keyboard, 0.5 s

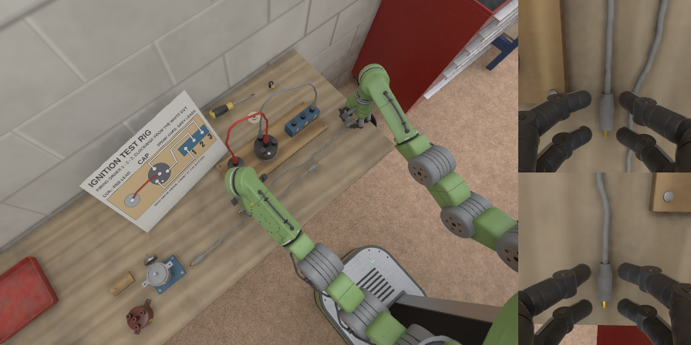R 331 1051 558, 0 100 0, -66 0 75, 22, tips 18 -19 147, 18 19 147, -18 19 147, -18 -20 147. L -64 1050 239, 0 100 0, 63 0 -77, 22, tips 19 19 147, 18 -19 146, -18 -19 147, -18 19 147. Base. Camera 1099, -2 95 32, 100 2 0

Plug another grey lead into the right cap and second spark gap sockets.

R> a1 f32 s1 e2 L> f31 s3 q1
